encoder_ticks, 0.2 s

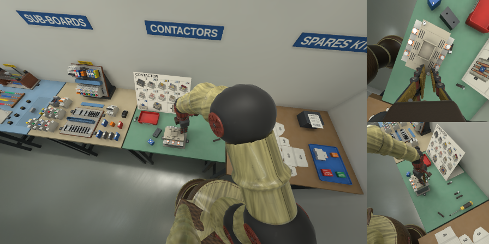R joints -49 11 37 97 0 35 -86, 369 386 134, 0 0 -100, 71 71 0, 15. Torso joints 261. Camera 34 225 933, 43 20 -88, 43 -90 0
1493,2175,2471,3147,2045,2445,1069,15,261

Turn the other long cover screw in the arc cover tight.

1496,2171,2473,3153,2053,2441,695,15,261
